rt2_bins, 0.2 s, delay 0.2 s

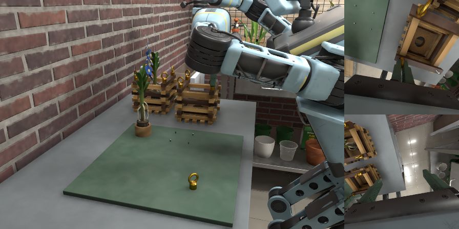R 533 -284 287, 0 0 -100, 0 -100 0, 110. L 407 52 162, 0 0 -100, 14 -99 0, 6. Base. Camera 253 1066 433, 27 -89 -36, -96 -29 0

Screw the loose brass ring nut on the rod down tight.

0 128 128 128 128 128 128 0 128 128 129 128 128 119 163 128 128 128
